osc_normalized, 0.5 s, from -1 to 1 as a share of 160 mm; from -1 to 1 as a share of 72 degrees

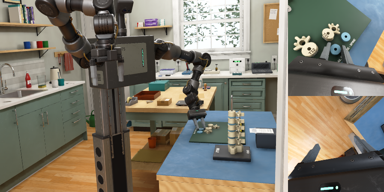R 481 -412 430, 0 0 -100, 0 100 0, 110. L 294 383 25, 61 -35 -71, -50 -87 0, 34. Base. Camera 1450 -1097 577, -74 65 -18, 67 74 -5

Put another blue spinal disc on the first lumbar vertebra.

[0.000, 0.000, 0.000, 0.000, 0.000, 0.000, -1.00, 0.311, -0.185, 0.475, 0.001, 0.000, -0.060, 1.00, 0.000, 0.000, 0.000]
